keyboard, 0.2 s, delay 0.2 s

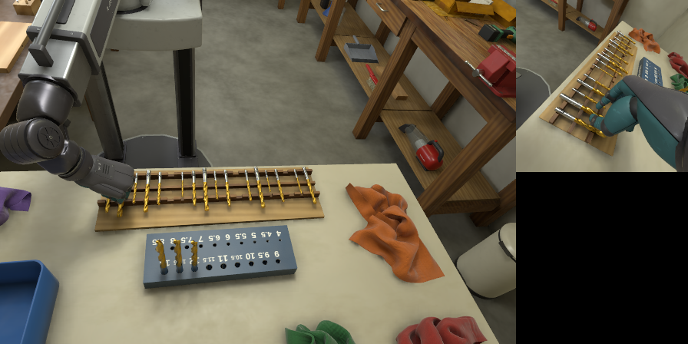R -232 611 428, -15 98 16, 98 12 15, 0, tips 22 34 122, 21 62 123, 6 29 74, -9 26 81, -17 28 71. Base. Camera 1468, 11 75 65, 99 -15 0

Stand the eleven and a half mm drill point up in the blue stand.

> f11 w1
